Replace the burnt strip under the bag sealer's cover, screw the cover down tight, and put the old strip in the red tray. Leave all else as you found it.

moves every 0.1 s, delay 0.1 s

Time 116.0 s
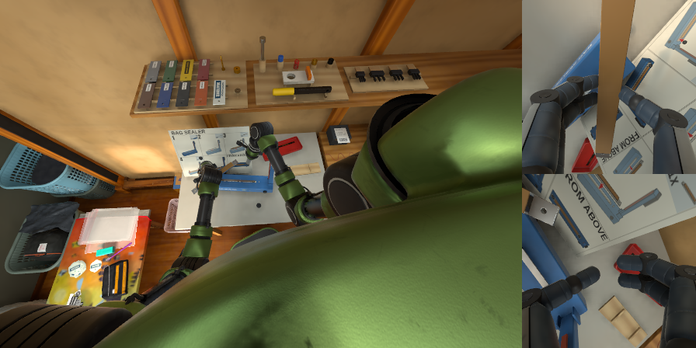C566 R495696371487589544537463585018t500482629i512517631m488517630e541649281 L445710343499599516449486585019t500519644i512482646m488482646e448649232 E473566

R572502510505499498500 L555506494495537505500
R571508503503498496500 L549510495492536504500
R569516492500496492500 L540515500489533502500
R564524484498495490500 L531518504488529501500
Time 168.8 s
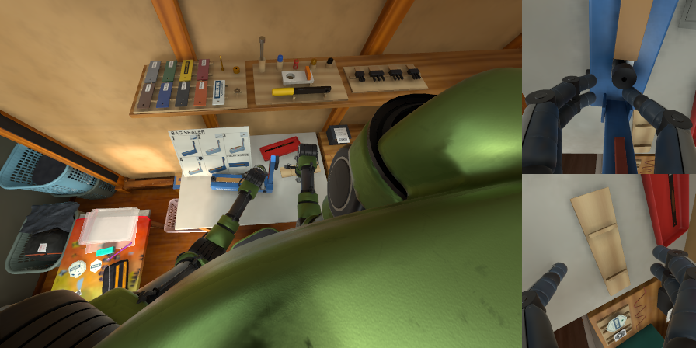C566 R553717355504591542505458591102t500440645i512559647m488558647e544649262 L504721334516599499505500600031t500525645i512477647m488477646e457647241 E473566

L478499480
L469499493
L465499506
L474499518
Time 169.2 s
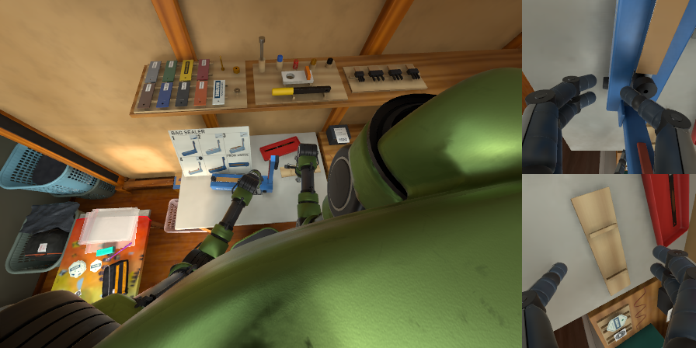C566 R553717355504591542505458591102t500440645i512559647m488558647e544650263 L496721331517598499506500600027t500521644i512477647m488477646e452648236 E473566

L487500525
L507500523t500502501
L522501516
L532500504
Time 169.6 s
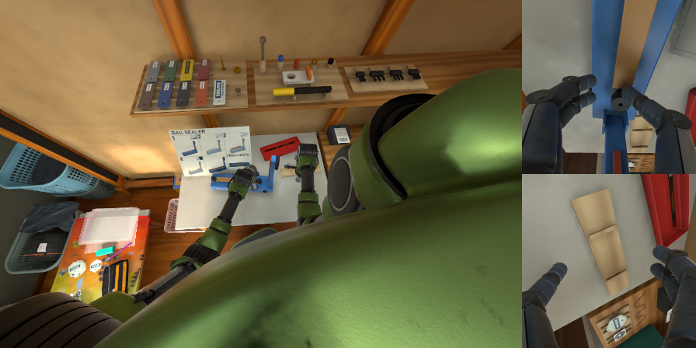C566 R553717355504591542504458591102t500440645i512559647m488558647e544649262 L496721338517598499505500600031t500525646i512477647m488477646e455647242 E473566

L535500492
L525500480
L511500474t500496499
L491499475t500498499
